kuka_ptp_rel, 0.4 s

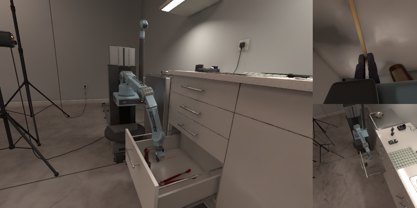R joints -8 98 9 64 -31 23 -65, 585 122 59, 0 0 -100, 100 0 0, 6. Torso joints 309. Camera 1413 -293 738, -88 40 -25, 41 91 5

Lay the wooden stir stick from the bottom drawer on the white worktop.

PTP_REL {A1 2.99, A2 -12.24, A3 -0.81, A4 14.88, A5 -0.21, A6 -2.99, A7 0.89}
GRIP(0.0)
